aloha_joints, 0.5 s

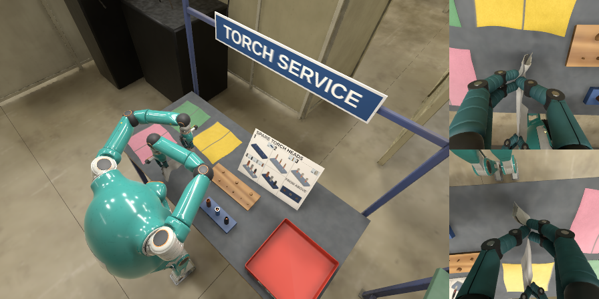R joints 104 4 -68 89 91 -94 16, 281 182 999, 0 2 -100, 1 100 2, 0, tips 0 0 143, 12 12 146, -12 13 144. L joints 82 57 -59 100 -89 98 -30, 464 179 999, 0 0 -100, -1 -100 0, 0, tips 0 -5 141, 12 -16 144, -12 -17 145. Torso joints 483. Base. Camera 7 -566 2166, 41 41 -82, 70 -71 0
[1.439, 0.992, -1.028, 1.751, -1.556, 1.710, -0.526, 0.00, 0.000, -0.005, 0.141, 0.012, -0.016, 0.144, -0.012, -0.017, 0.145, 1.814, 0.075, -1.182, 1.546, 1.586, -1.633, 0.276, 0.00, 0.000, 0.000, 0.143, 0.012, 0.012, 0.146, -0.012, 0.013, 0.144, 0.483, 0.000, 0.000, 0.000]

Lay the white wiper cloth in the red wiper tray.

[1.618, 0.952, -1.063, 1.665, -1.440, 1.772, -0.501, 0.00, 0.000, -0.019, 0.131, 0.012, -0.003, 0.139, -0.012, -0.001, 0.139, 1.891, 0.176, -1.088, 1.603, 1.701, -1.714, 0.279, 0.00, 0.000, 0.019, 0.130, 0.012, -0.007, 0.137, -0.012, 0.002, 0.139, 0.483, 0.000, 0.000, 0.000]
